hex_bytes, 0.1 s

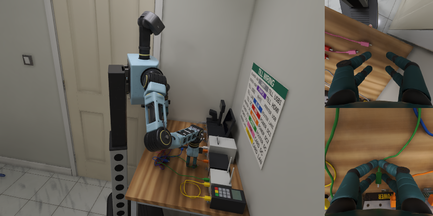R 213 771 926, 0 100 0, 21 0 98, 0, tips 19 -8 131, 19 5 131, -19 13 132, -19 -13 132. L 48 700 1414, 0 100 0, -22 0 98, 31, tips 18 23 131, 19 -24 131, -19 -23 131, -19 23 131. Base. Camera 798, 2 41 91, 100 -6 0

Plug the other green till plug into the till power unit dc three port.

800800800800800800FFF800800800800800800800800800800800800800800800800800800BA3800800800800800800800800800800800800800800800
